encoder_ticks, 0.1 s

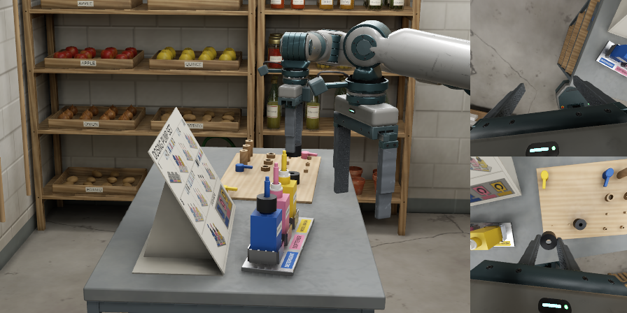R joints 88 71 -80 124 -86 97 -84, 469 -389 151, 0 0 -100, -69 -73 0, 42. L joints 106 42 -93 82 -79 99 -139, 674 310 254, 0 0 -100, 0 -100 0, 128. Torso joints 710. Base. Camera 1323 1401 679, -35 -90 -27, -93 36 0
3053,2860,1139,3460,1072,3154,1097,42,3254,2526,986,2982,1146,3173,462,128,710,0,0,2048

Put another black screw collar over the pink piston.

3107,2767,1154,3417,1119,3201,1028,33,3254,2527,987,2983,1146,3173,462,128,710,0,0,2048
